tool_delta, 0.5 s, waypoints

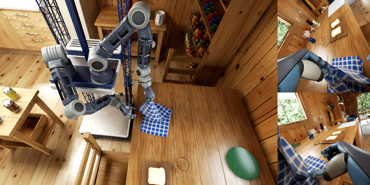R -9 990 533, 94 34 4, 7 -7 -100, 50, tips 13 8 104, 18 71 106, 4 71 106, -10 71 102. L 85 840 548, 0 100 0, -50 0 87, 0, tips 16 -32 104, 18 -44 106, 4 -42 106, -10 -39 103. Camera 1116, 2 81 59, 100 -2 0

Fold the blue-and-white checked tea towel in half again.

R501459509482501502501t500500500i500500500r500500500 L500500500t503461474i496528483m500513491r500499500
